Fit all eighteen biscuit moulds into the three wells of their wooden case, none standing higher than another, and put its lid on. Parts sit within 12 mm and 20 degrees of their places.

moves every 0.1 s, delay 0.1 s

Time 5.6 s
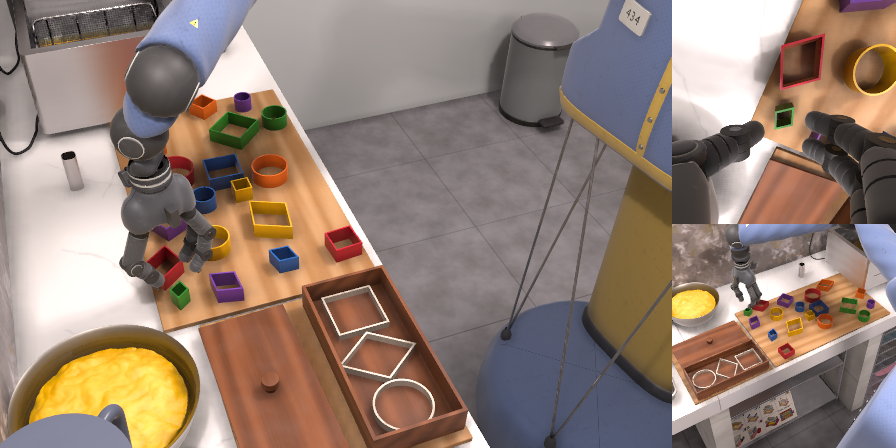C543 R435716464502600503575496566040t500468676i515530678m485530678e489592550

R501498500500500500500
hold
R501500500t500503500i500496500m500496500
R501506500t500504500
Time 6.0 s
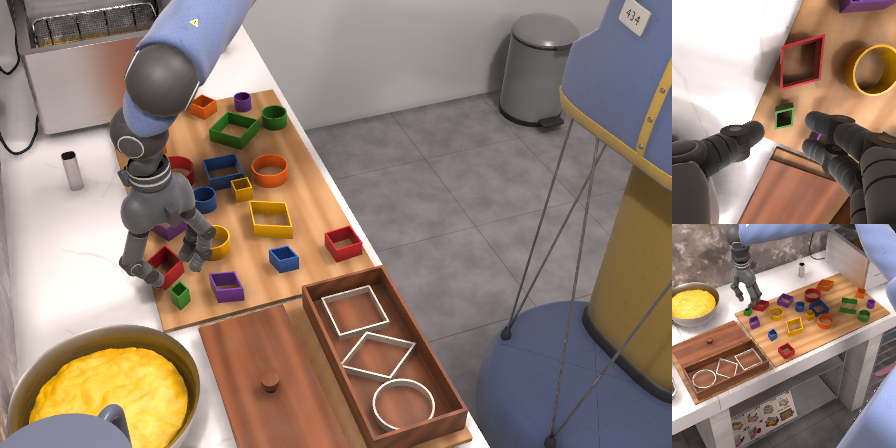C543 R434716464502600503575496566040t500468676i515530678m485530678e489592550

R501513501500499500500i500496500m500496500
R501520501t500504500i500496500m500496500
R501524501t500504500i500496500m500496500e495525498
R502521501i500496500m500496500e494527500
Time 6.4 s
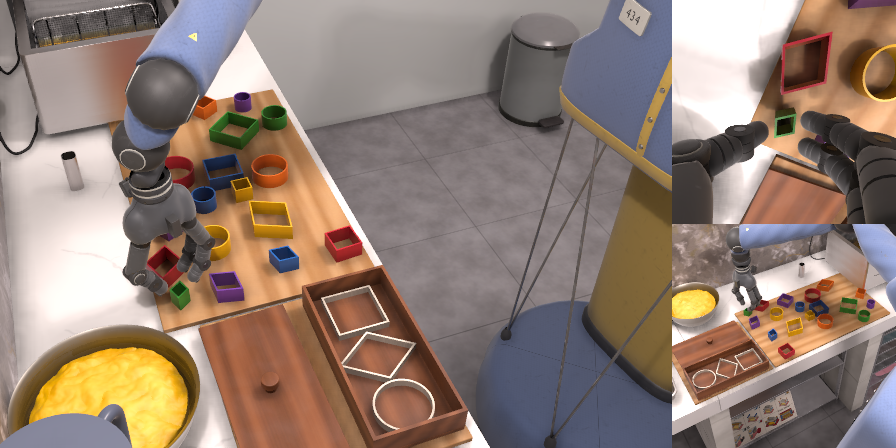C543 R434723464503600503574496567030t500473676i515525678m485525678e488596550

R501513501t500504500i500496500m500496500e496520501
R502505500i500496500m500496500e498513499
Rt500504500i500496500m500496500
Rt500500501i500499500m500499500
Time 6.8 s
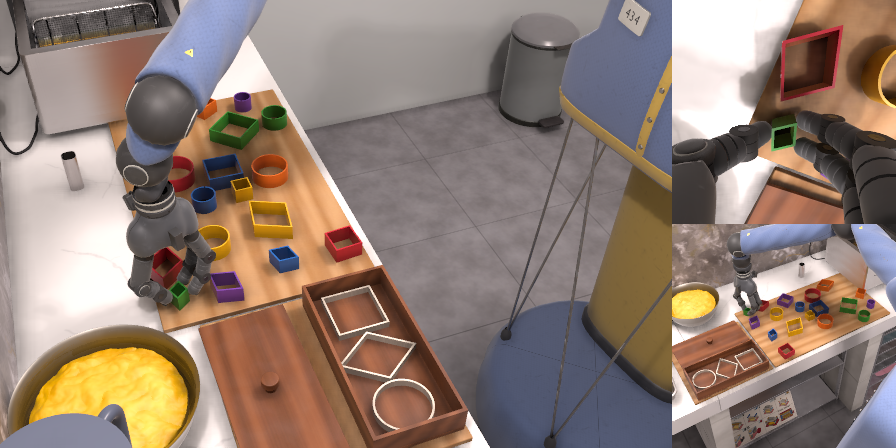C543 R434729465503600503574496567022t500477676i515521678m485521678e486603551

Rt500503499i500498499m500498499
hold
Rt500505498i500497499m500497499
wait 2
Rt500504499
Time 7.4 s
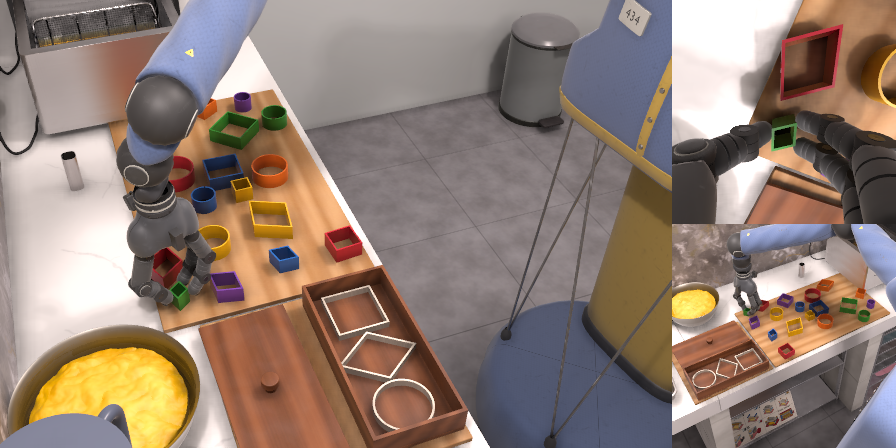C543 R434729465503600503574496567021t500477676i515521678m485521678e486603551

hold
R502497499
R503497499
hold
hold
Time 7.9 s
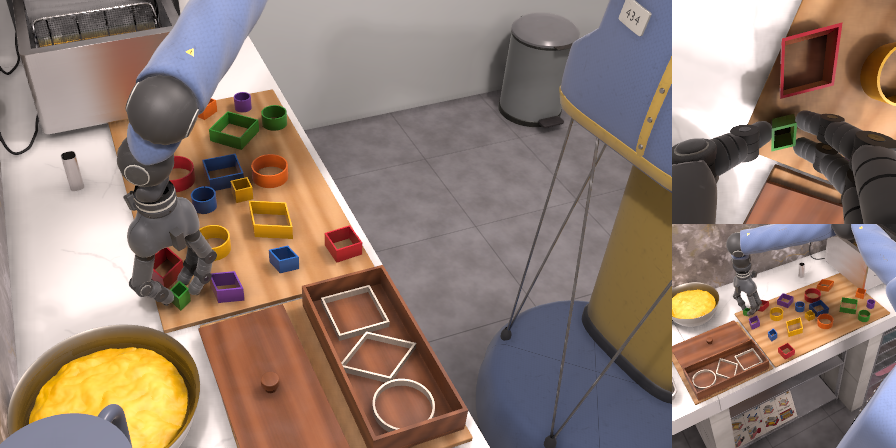C543 R435728464503600503574496567021t500477676i515521678m485521678e486603551

R501498500
hold
R501494500
R502489500
R504478499500502500500
R507469498500506500500
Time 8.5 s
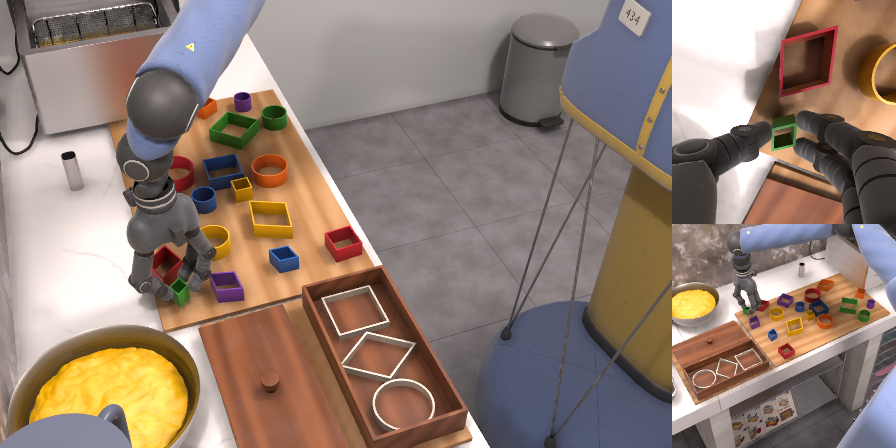C543 R435726464503600503574496567021t500477676i515521678m485521678e486602552

R516468494500511500500
R527475490500516500500
R536483486500518500500
R540490485501518500500
